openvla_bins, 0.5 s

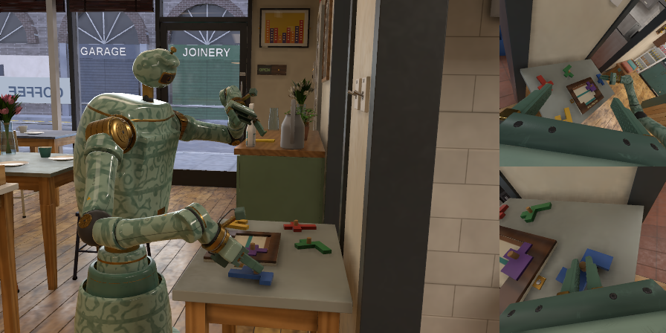R 16 248 1134, 71 57 42, 41 16 -90, 12. L 1 -139 1624, 36 63 -69, -74 -26 -62, 110. Base. Camera 466, 2 -99 -16

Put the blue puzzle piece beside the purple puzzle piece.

129 82 180 128 125 128 0 128 128 128 128 128 128 255 128 128 128
